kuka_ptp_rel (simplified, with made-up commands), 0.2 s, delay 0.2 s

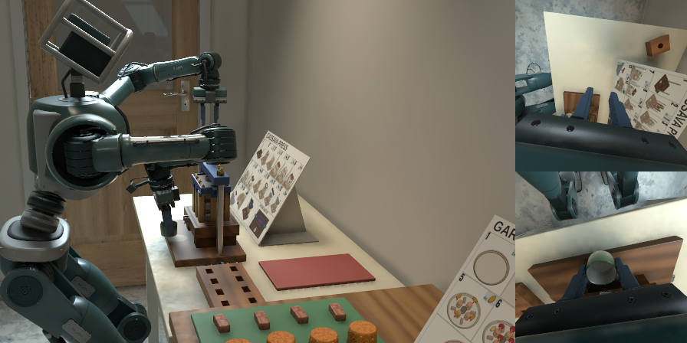R joints 94 8 -108 128 -105 78 -60, 264 3 59, 15 0 -99, -3 100 -1, 49. L joints 125 59 -105 96 -70 103 -59, 440 323 301, 0 0 -100, 99 -10 0, 30. Torso joints 301. Base. Camera 89 -1615 658, 25 93 -26, 97 -25 3

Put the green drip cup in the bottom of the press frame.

R: PTP_REL {A1 -0.13, A2 0.71, A3 -0.53, A4 -1.37, A5 -0.47, A6 -0.55, A7 -1.63}
R: GRIP(40.4)
L: PTP_REL {A1 0.02, A2 0.05, A3 0.01, A4 0.04, A5 0.00, A6 0.00, A7 0.00}
